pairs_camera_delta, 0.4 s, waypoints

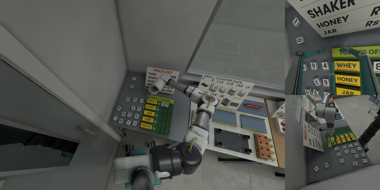R 63 -7 1229, -19 23 95, 61 79 -7, 56, tips 0 -35 200, 30 17 200, -30 17 200. Base. Camera 1154, 0 -46 -89

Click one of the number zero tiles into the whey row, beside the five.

position x=-120 y=-84 z=+42 rotation rx=+9.3 ry=+9.2 rz=+27.6 thumb thumb_x=+0 thumb_y=+0 thumb_z=+0 index index_x=+0 index_y=+0 index_z=+0 middle middle_x=+0 middle_y=+0 middle_z=+0 | base forward=+0 left=+0 turn_left=+0.0
